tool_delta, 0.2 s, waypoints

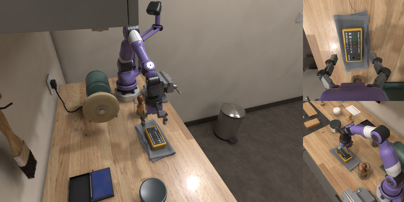R 24 539 546, 6 98 -17, -94 0 -33, 82. Camera 618, 1 59 80, 100 -2 0

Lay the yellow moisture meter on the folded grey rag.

R489502452499488500500
